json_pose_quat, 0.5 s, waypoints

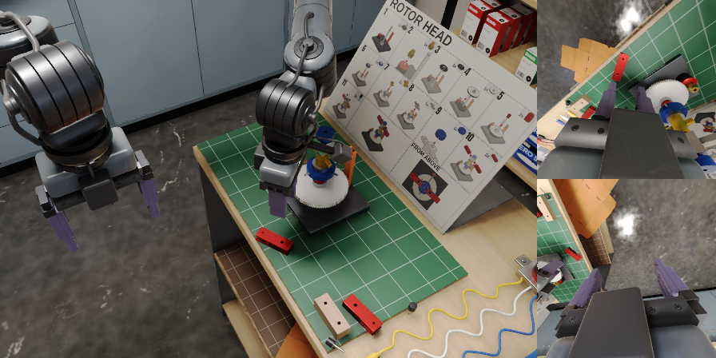R 313 -168 1127, 0 0 -100, 0 -100 0, 94. L 274 105 961, -1 0 -100, -66 75 1, 37. Base. Camera 728 -167 1619, -58 31 -75, 48 88 0
{"right": {"position": [0.313, -0.168, 1.127], "rotation": [0.000, 1.000, 0.000, 0.000], "gripper": 0.094}, "left": {"position": [0.274, 0.105, 0.961], "rotation": [0.002, 0.351, -0.936, -0.002], "gripper": 0.037}, "base": [0.000, 0.000, 0.000]}

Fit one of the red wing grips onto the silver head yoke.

{"left": {"position": [0.281, 0.085, 0.899], "rotation": [-0.001, 0.268, -0.963, -0.001]}}
